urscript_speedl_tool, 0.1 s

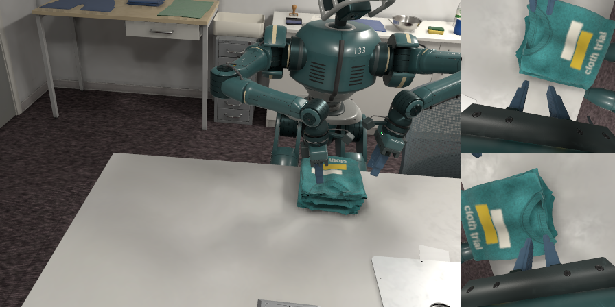R 277 728 1112, 19 98 6, -6 7 -100, 21. L 433 704 1127, -25 97 1, 7 1 100, 36. Base. Camera 1559, 2 51 86, 100 -3 0

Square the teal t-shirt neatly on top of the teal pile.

speedl(in_tool([0.048, 0.026, 0.009, 0.08, -0.14, 0.04]), a=5) # right
rq_move(200) # right
speedl(in_tool([-0.045, 0.030, -0.090, -0.01, -0.05, 0.00]), a=5) # left
rq_move(158) # left
set_base([0.000, 0.000, 0.00])
